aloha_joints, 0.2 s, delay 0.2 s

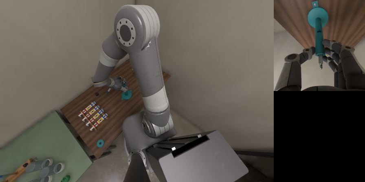R joints -3 26 33 129 -80 69 49, 465 75 192, 22 -53 -82, 96 28 8, 25, tips 0 -23 175, 30 18 177, 0 26 179, -30 18 177. Torso joints 756. Base. Camera 3 133 869, 47 -18 -86, -36 -93 0
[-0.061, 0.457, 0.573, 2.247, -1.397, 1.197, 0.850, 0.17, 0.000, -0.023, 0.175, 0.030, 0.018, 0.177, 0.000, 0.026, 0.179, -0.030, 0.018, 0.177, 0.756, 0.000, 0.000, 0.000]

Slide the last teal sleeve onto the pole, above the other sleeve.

[-0.068, 0.500, 0.562, 2.251, -1.438, 1.177, 0.906, 0.07, 0.000, -0.016, 0.173, 0.030, 0.018, 0.177, 0.000, 0.014, 0.175, -0.030, 0.018, 0.177, 0.756, 0.000, 0.000, 0.000]
